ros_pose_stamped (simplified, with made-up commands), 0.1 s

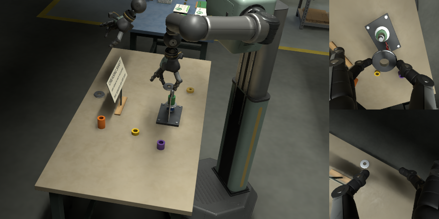R 550 -342 1116, 60 -13 -79, 2 -98 18, 64, tips 0 -42 145, 23 101 131, 0 40 147, -23 101 131. L 365 23 1046, -2 0 -100, -48 88 1, 50, tips 0 35 145, 23 -87 141, 0 -33 146, -23 -87 141. Base. Camera 1040 1490 2065, -33 -74 -58, -93 36 7
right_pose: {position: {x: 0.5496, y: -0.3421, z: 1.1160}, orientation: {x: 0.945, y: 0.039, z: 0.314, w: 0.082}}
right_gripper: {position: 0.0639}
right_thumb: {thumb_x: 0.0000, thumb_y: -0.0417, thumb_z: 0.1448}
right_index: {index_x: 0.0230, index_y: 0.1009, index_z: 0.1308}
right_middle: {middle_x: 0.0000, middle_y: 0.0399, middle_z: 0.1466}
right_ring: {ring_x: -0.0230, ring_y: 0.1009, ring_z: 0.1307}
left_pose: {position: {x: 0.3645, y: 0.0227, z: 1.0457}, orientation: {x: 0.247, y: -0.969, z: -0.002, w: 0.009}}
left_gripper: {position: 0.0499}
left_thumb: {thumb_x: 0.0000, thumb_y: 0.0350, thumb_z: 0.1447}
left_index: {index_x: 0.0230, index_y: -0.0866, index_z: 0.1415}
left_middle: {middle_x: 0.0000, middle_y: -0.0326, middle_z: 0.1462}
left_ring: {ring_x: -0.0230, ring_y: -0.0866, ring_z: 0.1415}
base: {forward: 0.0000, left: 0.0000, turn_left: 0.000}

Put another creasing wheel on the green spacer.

right_pose: {position: {x: 0.5503, y: -0.3410, z: 1.1162}, orientation: {x: 0.945, y: 0.040, z: 0.314, w: 0.083}}
right_gripper: {position: 0.0638}
right_thumb: {thumb_x: 0.0000, thumb_y: -0.0419, thumb_z: 0.1450}
right_index: {index_x: 0.0230, index_y: 0.1032, index_z: 0.1285}
right_middle: {middle_x: 0.0000, middle_y: 0.0395, middle_z: 0.1468}
right_ring: {ring_x: -0.0230, ring_y: 0.1032, ring_z: 0.1285}
left_pose: {position: {x: 0.3602, y: 0.0184, z: 1.0430}, orientation: {x: 0.254, y: -0.967, z: -0.001, w: 0.011}}
left_gripper: {position: 0.0354}
left_thumb: {thumb_x: 0.0000, thumb_y: 0.0202, thumb_z: 0.1417}
left_index: {index_x: 0.0230, index_y: -0.0865, index_z: 0.1416}
left_middle: {middle_x: 0.0000, middle_y: -0.0117, middle_z: 0.1408}
left_ring: {ring_x: -0.0230, ring_y: -0.0865, ring_z: 0.1416}
base: {forward: -0.0001, left: 0.0001, turn_left: 0.000}
